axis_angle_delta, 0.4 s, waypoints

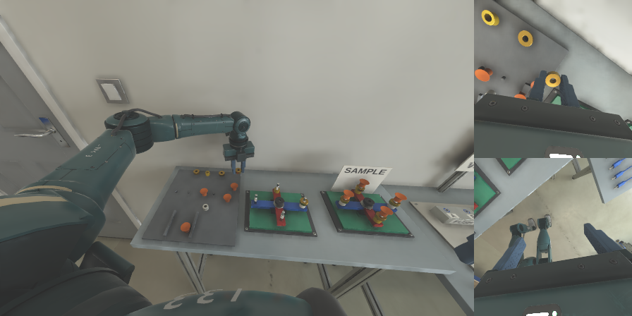R 331 -279 258, 0 0 -100, 0 -100 0, 110. L 551 235 67, 0 1 -100, 62 -78 0, 26. Base. Camera 108 37 499, 72 33 -61, 42 -91 0

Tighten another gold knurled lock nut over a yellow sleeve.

right position: 0.0 0.0 0.0
left position: -1.0 -8.1 5.4; rotation: -0.01 0.00 1.00 41.6; gripper: 0.0
base: 0.0 0.0 0.0
